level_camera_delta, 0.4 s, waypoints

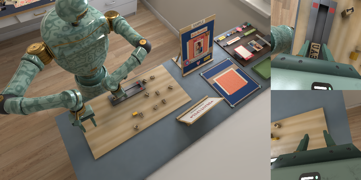R -218 780 188, 23 90 -38, -87 0 -50, 50. L -50 872 441, 32 92 20, 53 0 -85, 44. Base. Camera 913, 3 88 47, 100 -3 0

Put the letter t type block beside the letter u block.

R500500500 L500495500500500500506 B500500500
